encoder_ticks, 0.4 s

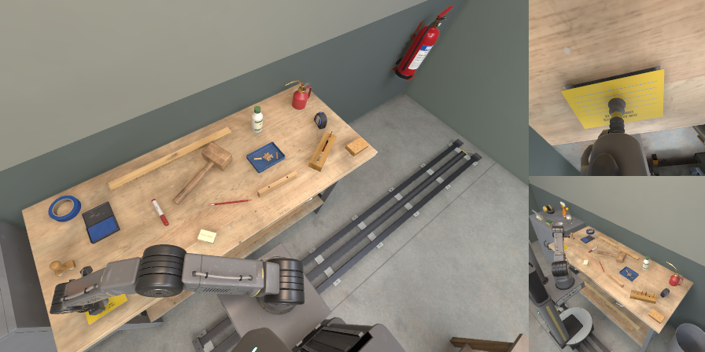R joints -53 57 10 71 -10 53 64, 368 511 11, 0 0 -100, 1 -100 0, 0. Torso joints 527. Base. Camera 44 132 992, 38 -33 -86, -57 -82 6
1444,2692,2159,2854,1934,2655,2777,0,527,0,0,2048

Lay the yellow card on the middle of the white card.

1443,2703,2158,2852,1933,2646,2777,0,527,0,0,2048
